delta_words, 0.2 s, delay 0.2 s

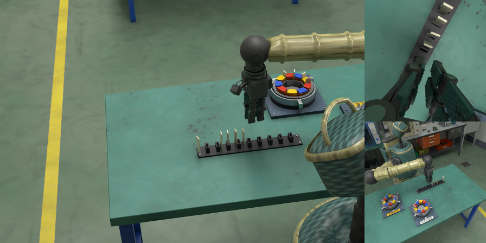R 156 1117 1459, 1 100 0, -30 0 95, 13. Base. Camera 1234, -4 61 79, 100 6 0

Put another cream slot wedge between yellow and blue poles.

R left 4 down 9 near 11 cw 5 B500500500
